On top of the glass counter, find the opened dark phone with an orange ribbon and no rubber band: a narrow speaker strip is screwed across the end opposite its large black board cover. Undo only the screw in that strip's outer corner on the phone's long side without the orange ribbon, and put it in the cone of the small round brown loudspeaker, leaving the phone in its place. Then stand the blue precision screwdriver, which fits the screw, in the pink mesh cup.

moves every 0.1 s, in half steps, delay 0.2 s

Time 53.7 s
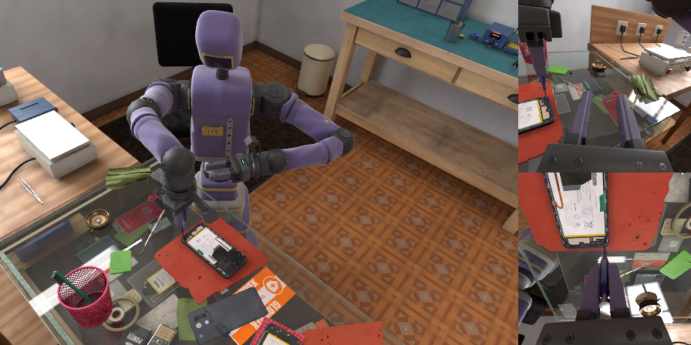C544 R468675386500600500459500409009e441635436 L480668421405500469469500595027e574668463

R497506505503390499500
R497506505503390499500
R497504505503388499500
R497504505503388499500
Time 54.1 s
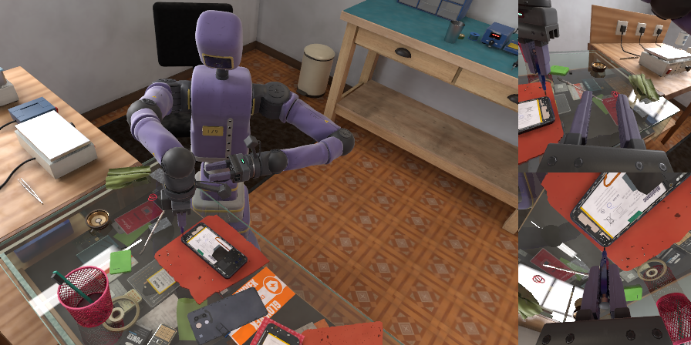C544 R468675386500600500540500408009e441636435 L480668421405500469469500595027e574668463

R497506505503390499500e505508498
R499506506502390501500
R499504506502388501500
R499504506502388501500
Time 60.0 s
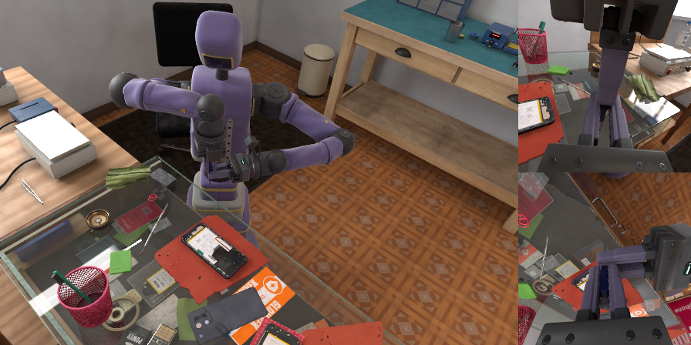C544 R482665422500600501595500531009e430624444 L480668421405500468468500595009e574668463

hold
hold
R498498504500500500514
R498498504500500500513
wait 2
R499500502
hold
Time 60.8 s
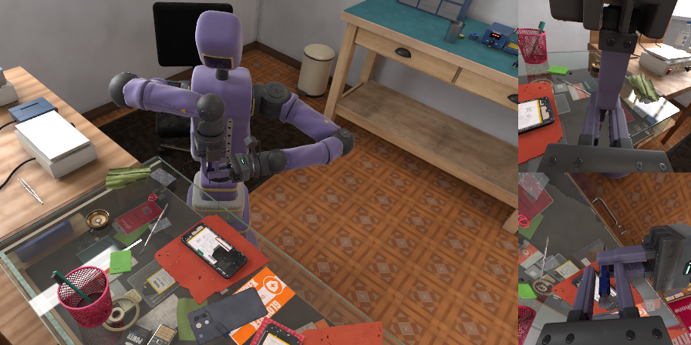C544 R482665422500600501595500531022e430624444 L480668421405500469469500595009e574668463

R499500497
R501498489
R502502474498496499496
R498510456497490501500
R486522441498484504491
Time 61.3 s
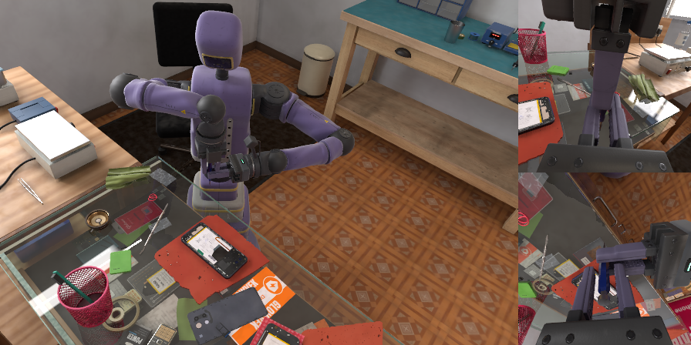C544 R482665420500600501595500532022e432625443 L480668421405500469469500595009e574668463

R472536427495476504500e515530479
R463542423495468504496e513534480 L498498504
R455544421495464506500e515538479
R456546423495464506500
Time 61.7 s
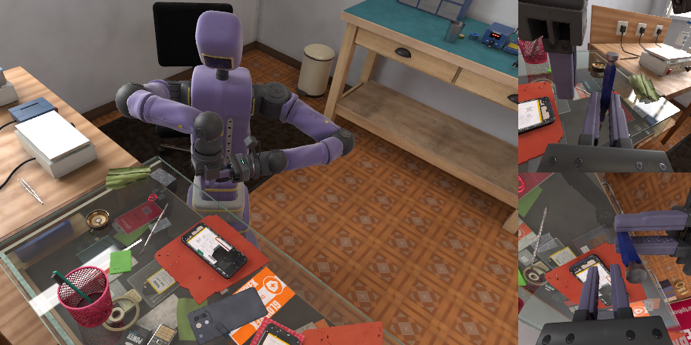C544 R479671405498600499589502546009e435630439 L480668421405500469469500595009e574668463

R461546432493468505500
R470546449494476503500
R480544469496484503500
R489536487497492501500
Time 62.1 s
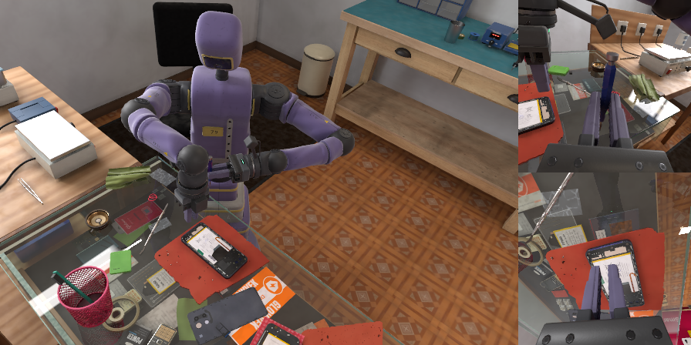C544 R471681389495600496575506566008e438639435 L480668421405500469469500595009e574668463

R495526497
R498516504
hold
hold
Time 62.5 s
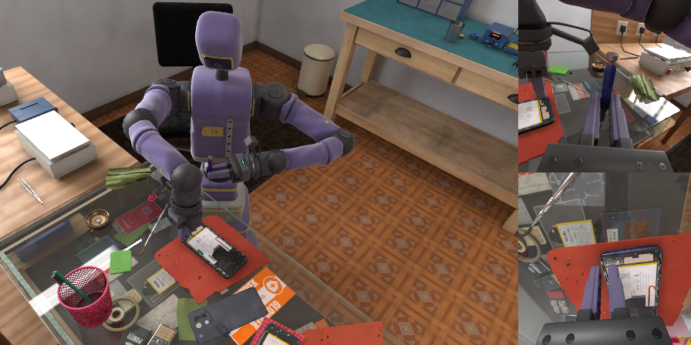C544 R470688385495600494571508570008e438642434 L480668421405500469469500595009e574668463

hold
R498502504
R495504504499498502500
R495506504
R497506505
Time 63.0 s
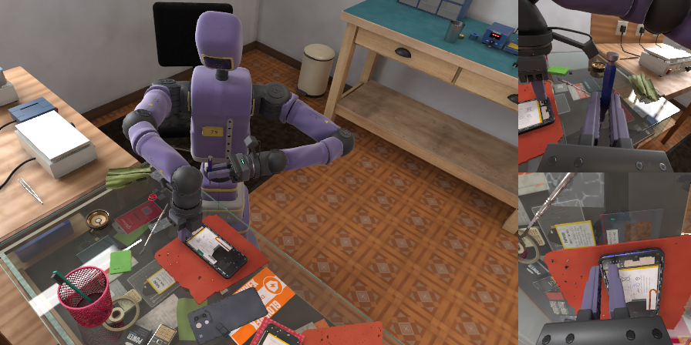C544 R469689385495600494571508570008e438642434 L480668421405500469469500595009e574668463

R497506505
R498504504
R498502504
hold
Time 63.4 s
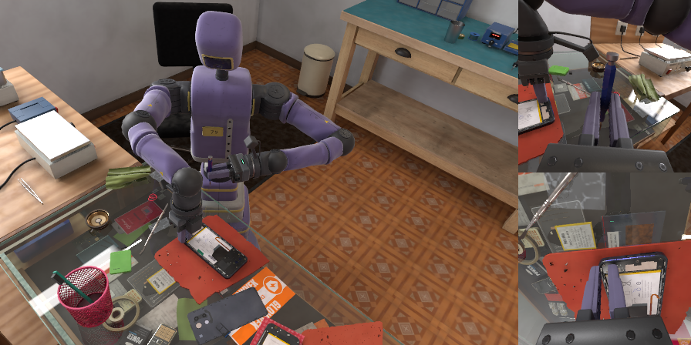C544 R469691385494600494571509570008e438643434 L480668421405500469469500595009e574668463

hold
hold
hold
R497500505
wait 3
R497502505502500501497
hold
hold
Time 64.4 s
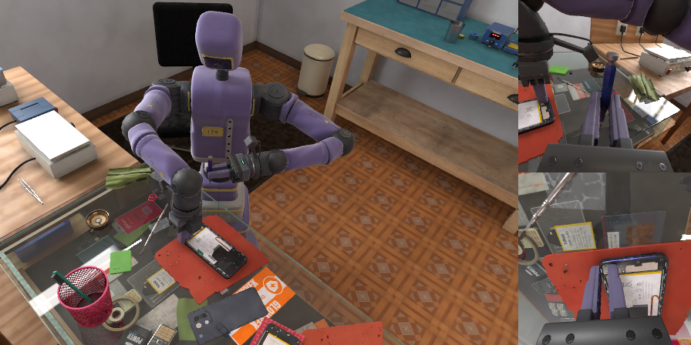C544 R469691385494600494571508570006e438643434 L480668421405500469469500595009e574668463

R497500505500500500497
hold
hold
R497500505500500500506
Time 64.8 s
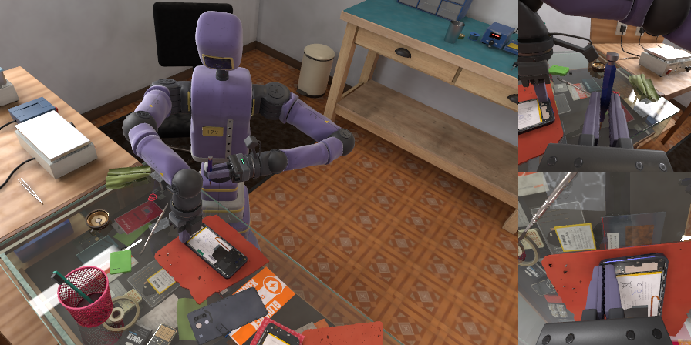C544 R469691385494600494571508570001e438643434 L480668421405500469469500595009e574668463

hold
hold
hold
hold
hold
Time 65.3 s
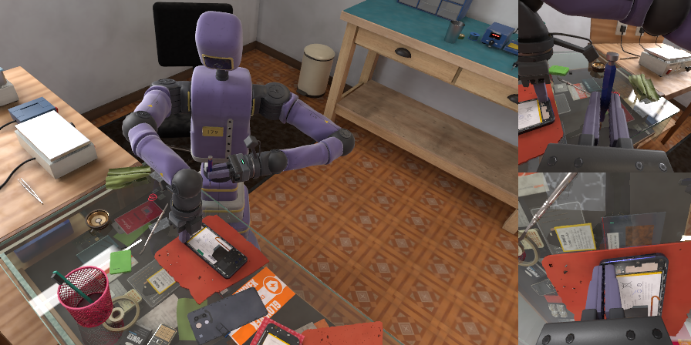C544 R469691385494600494571508570001e438643434 L480668421405500469469500595009e574668463

R500498504
R500494504
R497490505
R497484505
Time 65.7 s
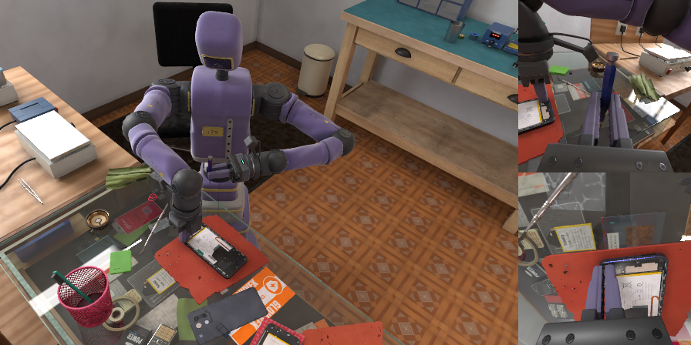C544 R469691385494600495571508570002e438643434 L480668421405500469469500595009e574668463

R498478504
R498480504
R498484504
hold
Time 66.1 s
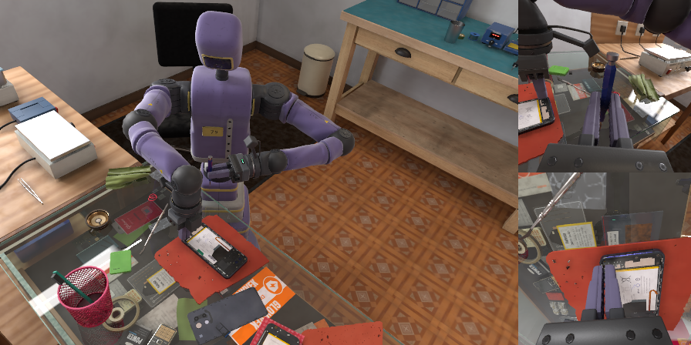C544 R469688385494600495571508570002e438642434 L480668421405500469469500595009e574668463

hold
R497498505
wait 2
R487498507498502499500
R469496511500504500500
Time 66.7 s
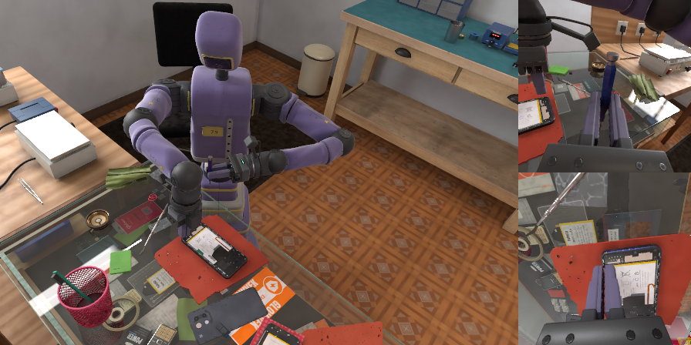C544 R469686385494600495571508570002e438641434 L480668421405500469469500595009e574668463

R447494515501506498500e461490509
R429492520502506496500
R417490522504508497500
R409490523504510497500
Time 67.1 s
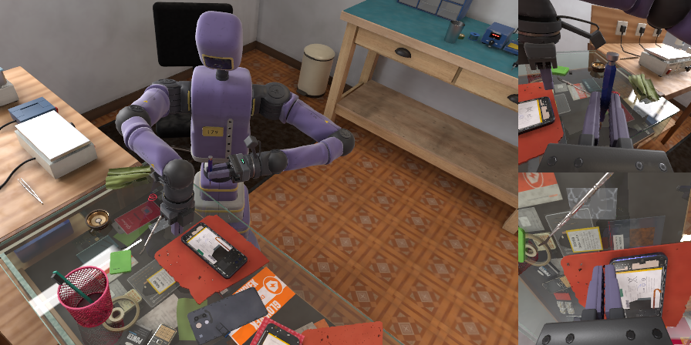C544 R461685387495600494573508568002e428639437 L480668421405500469469500595009e574668463

R407490524504510497500
R406488526504510497500
R407488524504510497500
R408490522504510497500
